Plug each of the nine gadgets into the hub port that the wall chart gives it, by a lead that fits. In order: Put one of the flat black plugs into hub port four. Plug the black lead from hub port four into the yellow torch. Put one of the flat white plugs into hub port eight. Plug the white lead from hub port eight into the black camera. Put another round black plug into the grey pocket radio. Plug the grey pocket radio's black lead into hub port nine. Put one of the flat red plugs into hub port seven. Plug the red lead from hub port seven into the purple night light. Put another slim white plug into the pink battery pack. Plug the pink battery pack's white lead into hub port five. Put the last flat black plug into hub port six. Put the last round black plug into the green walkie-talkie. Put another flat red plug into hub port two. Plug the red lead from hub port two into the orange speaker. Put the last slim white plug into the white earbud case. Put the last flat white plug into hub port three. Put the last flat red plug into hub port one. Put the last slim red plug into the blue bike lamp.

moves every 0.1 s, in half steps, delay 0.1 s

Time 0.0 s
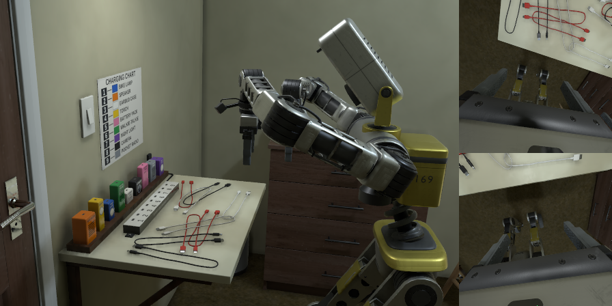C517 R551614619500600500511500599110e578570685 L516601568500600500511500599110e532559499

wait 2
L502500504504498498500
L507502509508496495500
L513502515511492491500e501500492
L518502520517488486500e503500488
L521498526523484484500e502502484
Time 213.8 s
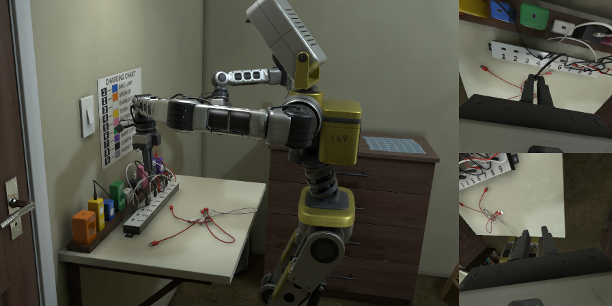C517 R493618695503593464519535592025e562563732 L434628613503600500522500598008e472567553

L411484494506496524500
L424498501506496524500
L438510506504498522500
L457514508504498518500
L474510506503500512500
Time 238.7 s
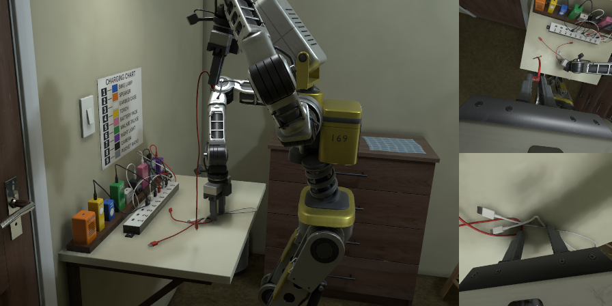C517 R495667612502600506543494590047e494570668 L491546548479598504519500598015e523534490

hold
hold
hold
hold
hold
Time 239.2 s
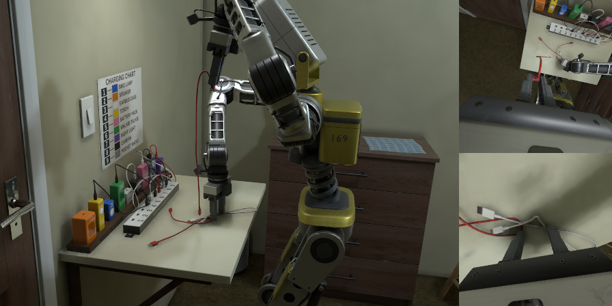C517 R495667612502600506543494590047e494570668 L491546548479598504519500598015e523534490

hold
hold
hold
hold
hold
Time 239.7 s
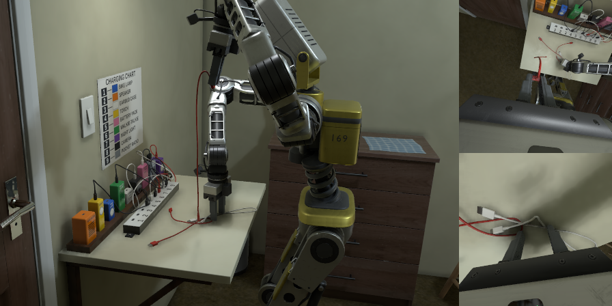C517 R495667612502600506543494590047e494570668 L491546548479598504519500598015e523534490

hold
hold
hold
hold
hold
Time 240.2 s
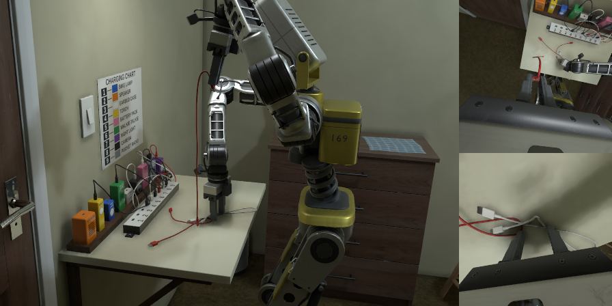C517 R495667612502600506543494590047e494570668 L491546548479598504519500598015e523534490

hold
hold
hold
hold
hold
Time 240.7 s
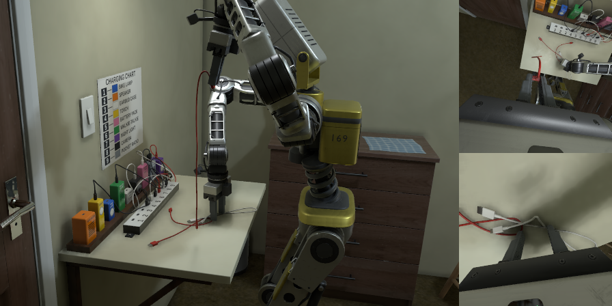C517 R495667612502600506543494590047e494570668 L491546548479598504519500598015e523534490

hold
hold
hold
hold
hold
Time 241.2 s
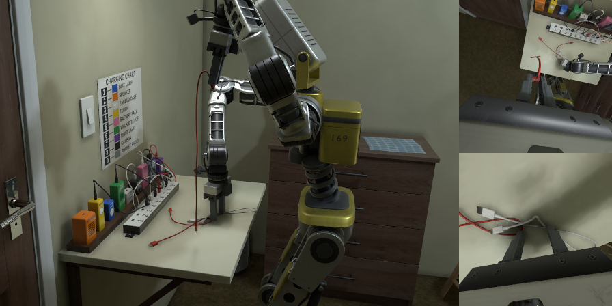C517 R495667612502600506543494590047e494570668 L491546548479598504519500598015e523534490

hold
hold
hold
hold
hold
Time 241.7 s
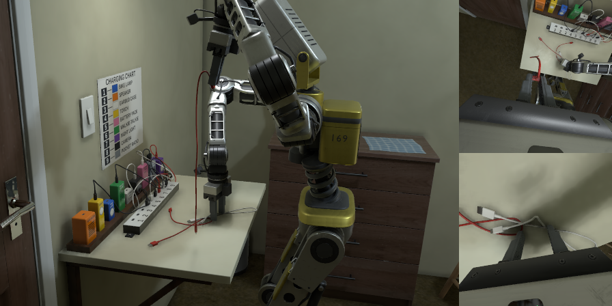C517 R495667612502600506543494590047e494570668 L491546548479598504519500598015e523534490

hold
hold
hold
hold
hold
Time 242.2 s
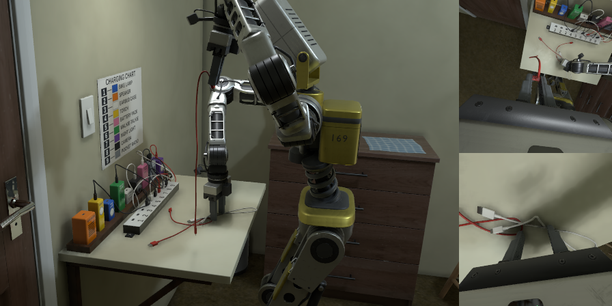C517 R495667612502600506543494590047e494570668 L491546548479598504519500598015e523534490

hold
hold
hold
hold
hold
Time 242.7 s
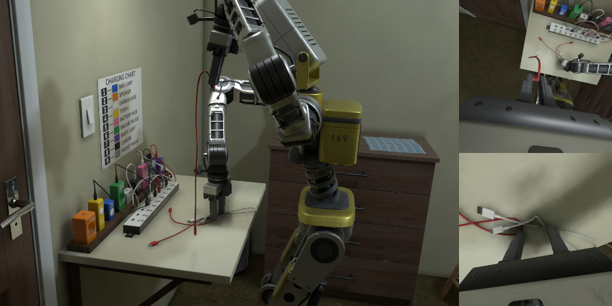C517 R495667612502600506543494590047e494570668 L491546548479598504519500598015e523534490

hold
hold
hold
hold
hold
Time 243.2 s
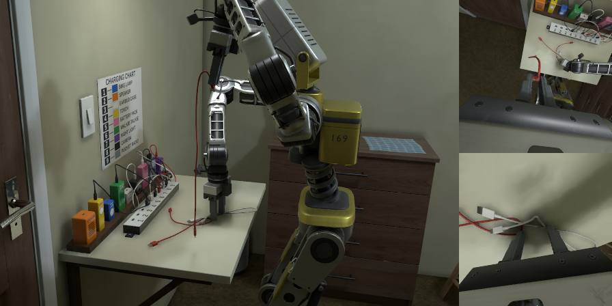C517 R495667612502600506543494590047e494570668 L491546548479598504519500598015e523534490

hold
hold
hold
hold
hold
